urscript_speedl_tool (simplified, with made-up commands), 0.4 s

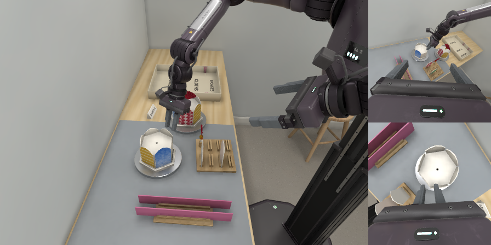R -47 586 670, -18 96 -23, -81 0 59, 22. L 193 306 423, -58 54 61, 62 -19 76, 110. Base. Camera 757, 1 65 76, 100 -1 0

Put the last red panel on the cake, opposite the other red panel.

right: speedl(in_tool([-0.036, -0.126, -0.011, 0.19, 0.01, -0.66]), a=5)
right: rq_move(204)
left: speedl(in_tool([0.000, 0.000, 0.000, 0.00, 0.00, 0.00]), a=5)
left: rq_move(0)
set_base([0.000, 0.000, 0.000])
